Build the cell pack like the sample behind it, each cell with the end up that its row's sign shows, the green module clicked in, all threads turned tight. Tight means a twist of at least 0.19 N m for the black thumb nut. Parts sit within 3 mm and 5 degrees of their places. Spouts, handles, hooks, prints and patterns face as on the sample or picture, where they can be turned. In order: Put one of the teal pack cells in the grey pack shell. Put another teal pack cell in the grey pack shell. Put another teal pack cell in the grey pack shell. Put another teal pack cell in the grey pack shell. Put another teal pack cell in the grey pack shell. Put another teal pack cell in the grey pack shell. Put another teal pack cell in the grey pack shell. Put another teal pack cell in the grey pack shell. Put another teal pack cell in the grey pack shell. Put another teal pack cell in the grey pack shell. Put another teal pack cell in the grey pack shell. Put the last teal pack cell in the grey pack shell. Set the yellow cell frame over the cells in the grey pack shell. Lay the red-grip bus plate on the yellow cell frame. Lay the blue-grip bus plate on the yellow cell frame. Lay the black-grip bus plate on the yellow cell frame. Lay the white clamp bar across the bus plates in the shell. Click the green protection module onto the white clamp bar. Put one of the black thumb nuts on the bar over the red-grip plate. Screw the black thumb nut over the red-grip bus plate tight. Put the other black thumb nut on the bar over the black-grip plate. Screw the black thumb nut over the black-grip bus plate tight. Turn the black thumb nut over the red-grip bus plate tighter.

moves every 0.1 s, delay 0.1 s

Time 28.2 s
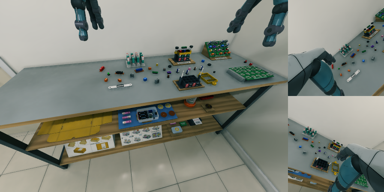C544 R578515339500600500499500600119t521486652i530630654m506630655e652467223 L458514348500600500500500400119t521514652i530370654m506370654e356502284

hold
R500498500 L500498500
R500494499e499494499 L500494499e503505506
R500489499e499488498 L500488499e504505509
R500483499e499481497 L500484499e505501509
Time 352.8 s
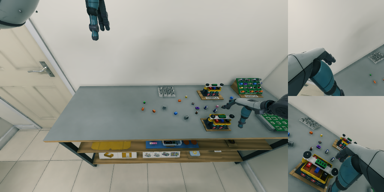C544 R639629344500600500499500600119t521487652i533628654m508625655e671528218 L458519367500600500500500400119t521514652i530370654m506370654e369531309

Rt500503501i500496501m500495500
Rt500507501i500491501m500490500
Rt500510501i500488501m500488500
Rt500511500i500489500m500489500
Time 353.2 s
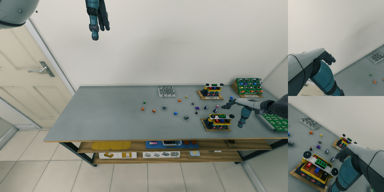C544 R639629344500600500499500600110t521492653i533623655m509622654e671528218 L458519367500600500500500400119t521514652i530370654m506370654e369531309

Rt500511500i500490500m500489500
Rt500511500i500490500m500489500
Rt500511500i500489500m500489500
Rt500511500i500490500m500489500
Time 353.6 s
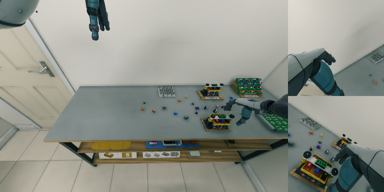C544 R639629344500600500499500600083t522505653i533609655m509608654e671528218 L458519367500600500500500400119t521514652i530370654m506370654e369531309

Rt500511500i500490500m500488500
Rt500510500i500490500m500488500
Rt500510500i500489500m500495500
Rt500509500i500495500m500496500
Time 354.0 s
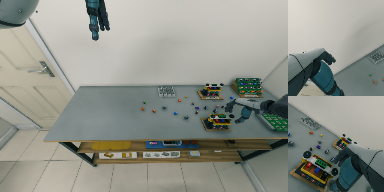C544 R639629344500600500499500600057t522518653i533597655m509594654e671528218 L458519367500600500500500400119t521514652i530370654m506370654e369531309

Rt500502500i500495500m500497500
Rt500502500
Rm500499500
Rt500505499i500497499m500498499
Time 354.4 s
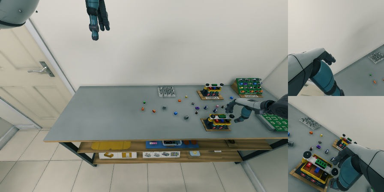C544 R639629344500600500499500600047t522523653i533590655m509591654e671528218 L458519367500600500500500400119t521514652i530370654m506370654e369531309

Rt500502500i500500499m500499500
Ri500499500
Ri500501500
hold
Ri500501500
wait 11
R500501500500498500500t500503500i500498500m500498500
R500502500500495499500t500505500i500495500m500495500
